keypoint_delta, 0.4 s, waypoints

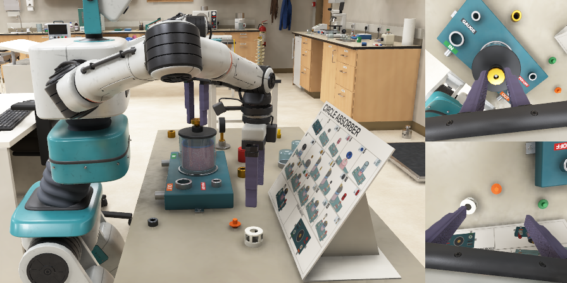R 94 408 958, -1 100 0, 22 0 98, 120. L -48 309 1240, 0 100 0, 83 0 -55, 34. Base. Camera 506, 0 29 96, 100 1 0

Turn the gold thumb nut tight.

R500500500 L500500499457500487544500517 B500500500
